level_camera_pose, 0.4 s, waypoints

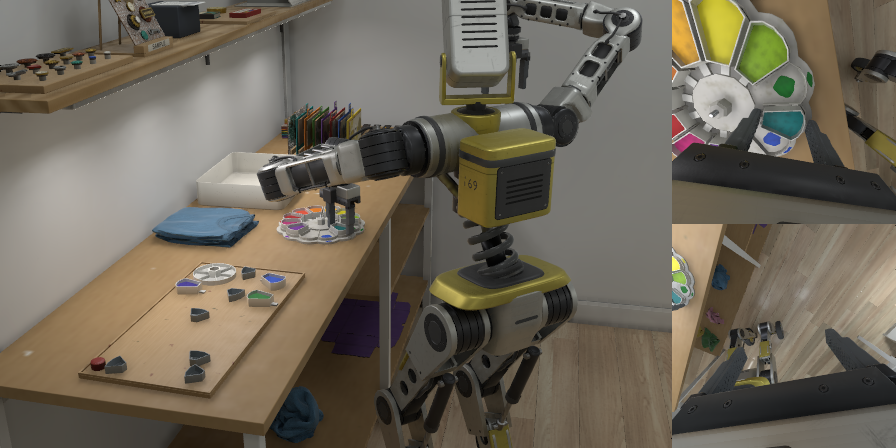R 424 434 2085, 0 100 0, 88 0 47, 110. L -5 779 2001, 1 100 1, 66 0 -75, 63. Base. Camera 1588, -1 36 93, 100 2 0
R606609771500600500588500547110 L499695750501600501566500425063 B500500500

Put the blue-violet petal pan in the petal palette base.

L496682748501600501568500427063
